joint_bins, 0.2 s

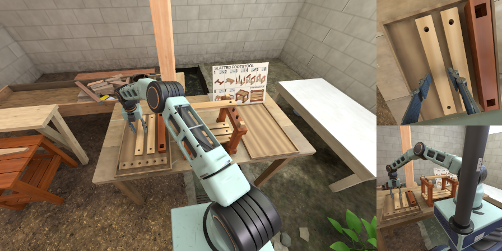R joints -22 70 22 53 -24 61 42, 599 342 771, 0 0 -100, 0 -100 0, 53. Torso joints 325. Base. Camera -3 123 1458, 65 -10 -75, -15 -99 0

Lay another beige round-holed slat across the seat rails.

128 131 127 128 128 125 128 98 128 128 128 128
